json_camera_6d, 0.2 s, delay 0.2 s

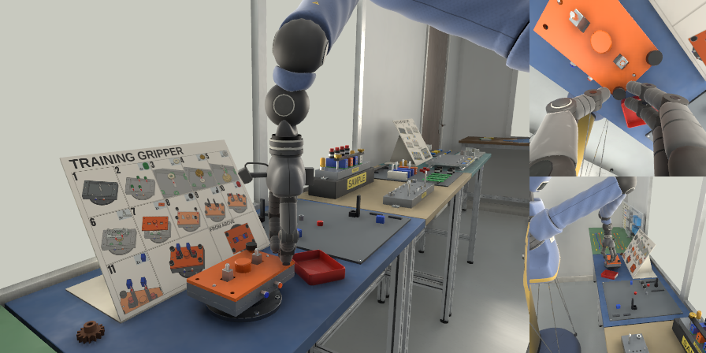R 38 133 680, 0 97 22, -5 -22 97, 25, tips 0 -24 177, 15 23 178, -15 23 178. Base. Camera 342, -1 -98 -19
{"arm": {"position": [0.038, 0.133, 0.680], "rotation": [-0.999, 0.008, -0.051, -0.052, -0.223, 0.974], "gripper": 0.025, "thumb": [0.000, -0.024, 0.177], "index": [0.015, 0.023, 0.178], "middle": [-0.015, 0.023, 0.178]}, "base": [0.000, 0.000, 0.000]}

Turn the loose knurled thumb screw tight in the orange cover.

{"arm": {"position": [0.040, 0.135, 0.682], "rotation": [-0.669, 0.135, -0.731, -0.743, -0.155, 0.652], "gripper": 0.026, "thumb": [0.000, -0.024, 0.177], "index": [0.015, 0.023, 0.178], "middle": [-0.015, 0.023, 0.178]}, "base": [0.000, 0.000, 0.000]}
